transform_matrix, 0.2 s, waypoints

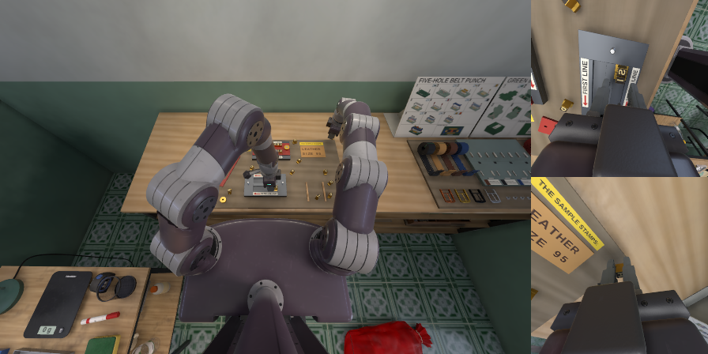R 643 -351 69, 19 -9 -98, 89 -41 21, 15. L 351 -24 68, 0 -7 -100, -100 1 0, 34. Base. Head 0 62. Camera 8 -2 794, 47 0 -88, 0 -100 0
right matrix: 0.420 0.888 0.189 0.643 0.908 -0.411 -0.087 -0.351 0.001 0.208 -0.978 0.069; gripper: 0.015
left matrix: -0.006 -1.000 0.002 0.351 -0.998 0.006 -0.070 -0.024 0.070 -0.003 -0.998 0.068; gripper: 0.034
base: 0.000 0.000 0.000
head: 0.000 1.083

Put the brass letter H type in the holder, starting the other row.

right matrix: 0.396 0.901 0.179 0.629 0.918 -0.387 -0.081 -0.334 -0.004 0.196 -0.981 0.085; gripper: 0.009
left matrix: -0.006 -1.000 0.000 0.350 -0.998 0.006 -0.064 -0.008 0.064 0.000 -0.998 0.073
head: 0.001 1.080
